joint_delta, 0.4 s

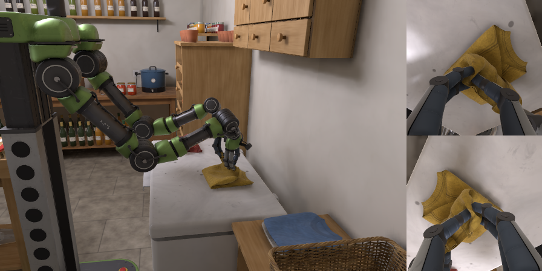R joints -9 33 81 26 -81 147, 686 -65 950, -2 5 -100, -69 -73 -2, 0, tips 0 -13 145, 12 3 148, -12 6 147. L joints -10 32 84 24 -81 152, 676 59 951, -2 -6 -100, 73 -68 3, 0, tips 0 3 144, 12 -8 148, -12 -12 142. Torso joints 617. Base. Camera 389 -1193 1484, 14 94 -32, 99 -15 1

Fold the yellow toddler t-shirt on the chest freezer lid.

R497443597495485510499t500529484i500475486m500477488 L489446591488488513500t500477486i500528486m500506498 B500500500
